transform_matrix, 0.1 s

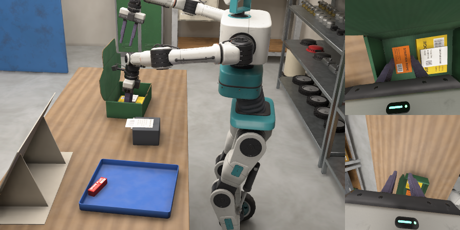R 647 -201 264, 24 11 -97, -97 -5 -24, 40. L 566 89 19, 14 1 -99, 6 -100 0, 56. Base. Camera 58 1769 868, 15 -88 -45, -98 -18 2
right matrix: 0.075 -0.969 0.236 0.647 -0.992 -0.050 0.113 -0.201 -0.098 -0.243 -0.965 0.264; gripper: 0.040
left matrix: 0.989 0.057 0.139 0.566 0.057 -0.998 0.006 0.089 0.139 0.002 -0.990 0.019; gripper: 0.056
base: 0.000 0.000 0.000

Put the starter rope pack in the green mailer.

left matrix: 0.989 0.058 0.140 0.566 0.057 -0.998 0.005 0.088 0.140 0.003 -0.990 0.019; gripper: 0.074
